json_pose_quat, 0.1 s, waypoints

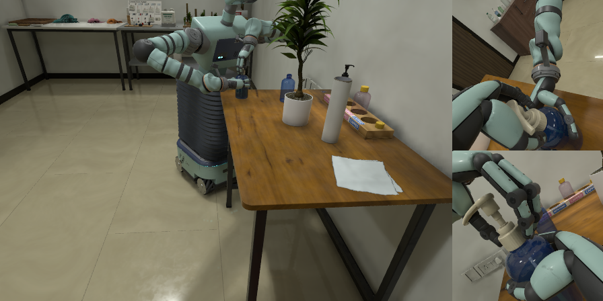R 423 -103 799, -48 85 -20, 87 49 0, 32, tips 18 16 102, 27 62 103, 4 61 106. L 434 -122 856, 0 1 -100, -53 85 1, 33, tips 12 -17 104, 21 -63 105, 6 -62 105. Base. Camera 1445 -951 1180, -70 52 -49, 58 81 2
{"right": {"position": [0.423, -0.103, 0.799], "rotation": [0.545, -0.393, -0.669, -0.317], "gripper": 0.032, "thumb": [0.018, 0.016, 0.102], "index": [0.027, 0.062, 0.103], "middle": [0.004, 0.061, 0.106]}, "left": {"position": [0.434, -0.122, 0.856], "rotation": [0.001, -0.277, 0.961, 0.004], "gripper": 0.033, "thumb": [0.012, -0.017, 0.104], "index": [0.021, -0.063, 0.105], "middle": [0.006, -0.062, 0.105]}, "base": [0.000, 0.000, 0.000]}

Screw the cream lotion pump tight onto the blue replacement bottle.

{"right": {"position": [0.424, -0.104, 0.795], "rotation": [0.540, -0.394, -0.671, -0.320], "gripper": 0.018, "thumb": [0.021, 0.064, 0.079], "index": [0.016, 0.032, 0.094], "middle": [0.004, 0.041, 0.098]}, "left": {"position": [0.433, -0.123, 0.856], "rotation": [0.001, -0.549, 0.836, -0.002], "thumb": [0.013, -0.017, 0.104], "index": [0.021, -0.062, 0.105]}}
